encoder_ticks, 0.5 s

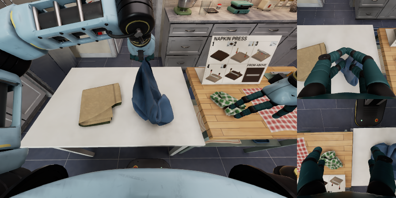R joints 44 117 -28 133 -63 91 117, 295 -373 293, 0 0 -100, 0 100 0, 112, tips 19 -66 131, 19 66 131, -19 66 131, -19 -66 131. L joints 111 24 -84 107 -106 92 -9, 503 18 376, 63 -2 -78, -2 -100 1, 0, tips 19 4 131, 19 -6 132, -19 -9 130, -19 4 131. Torso joints 691. Base. Head 0 54. Camera 126 -2 601, 58 0 -81, 0 -100 0
2552,3375,1732,3559,1331,3083,3379,112,19,-66,131,19,66,131,-19,66,131,-19,-66,131,3308,2321,1096,3268,837,3098,1951,0,19,4,131,19,-6,132,-19,-9,130,-19,4,131,691,0,0,2048,2048,2667

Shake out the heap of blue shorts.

2552,3375,1732,3559,1331,3083,3379,112,19,-66,131,19,66,131,-19,66,131,-19,-66,131,3380,2365,1163,3316,817,3089,1900,0,19,-21,114,19,32,102,-19,24,107,-19,-32,103,691,0,0,2048,2047,2666
